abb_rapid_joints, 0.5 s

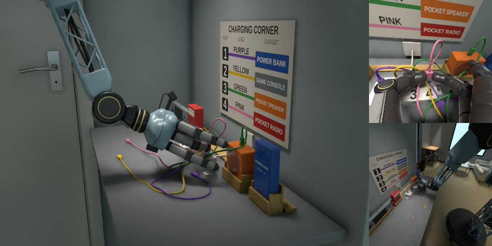R joints -66 74 -26 105 -147 48 -73, 720 459 72, 89 23 -40, 28 -96 7, 9, tips 0 -20 158, 30 94 176, 0 13 161, -30 95 177. Torso joints 633. Camera 773 -484 393, -11 96 -27, 99 11 -2
MoveAbsJ [-66.3,73.6,-26.4,105.3,-147.4,48.4,-72.8], vmax, fine, tool0;
g_MoveTo 9.0;
Set_thumb [0.0,-19.7,158.2];
Set_index [30.3,94.4,176.1];
Set_middle [0.0,12.6,161.4];
Set_ring [-30.3,94.6,176.6];
Set_torso [633.3];

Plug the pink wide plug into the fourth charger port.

MoveAbsJ [-66.6,73.2,-26.3,106.2,-147.4,48.8,-72.7], vmax, fine, tool0;
g_MoveTo 0.0;
Set_thumb [0.0,-12.2,154.2];
Set_index [30.3,94.5,176.0];
Set_middle [0.0,-0.4,154.4];
Set_ring [-30.3,94.3,176.5];
